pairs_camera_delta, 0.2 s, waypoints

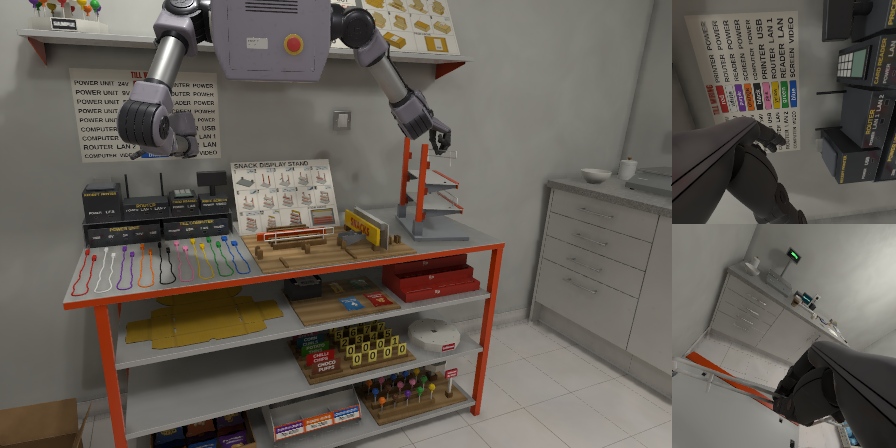R 407 -287 1733, 2 96 27, 100 -3 3, 0, tips 15 41 124, 21 50 125, 5 49 125, -12 42 59, -27 39 54. L -635 -236 1406, -87 49 9, 18 49 -85, 96, tips 15 12 123, 26 -105 124, 5 -106 125, -16 -106 122, -40 -102 103. Base. Camera 555, 2 -96 -29

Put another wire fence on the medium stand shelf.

R: position x=+17 y=+12 z=+17 rotation rx=+1.6 ry=+7.4 rz=+4.9 thumb thumb_x=+1 thumb_y=+7 thumb_z=-2 index index_x=+0 index_y=-5 index_z=-2 middle middle_x=+0 middle_y=-2 middle_z=-1 ring ring_x=+0 ring_y=-1 ring_z=+1 little little_x=+0 little_y=+0 little_z=+0 | L: position x=+0 y=+0 z=+0 | base forward=+0 left=+0 turn_left=+0.0
